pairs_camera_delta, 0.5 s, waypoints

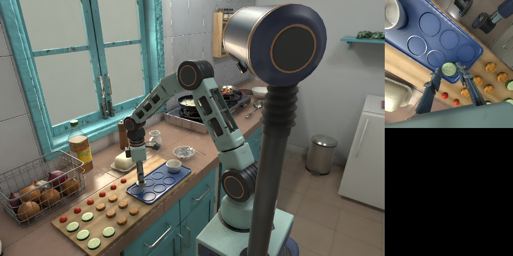R -229 230 1119, 0 91 42, 29 40 -87, 44. Base. Camera 750, 0 -91 -42

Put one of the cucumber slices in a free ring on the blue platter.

position x=+38 y=-27 z=+57 rotation rx=+0.2 ry=-1.1 rz=-0.7 grip=-1 | base forward=+0 left=+0 turn_left=+0.0
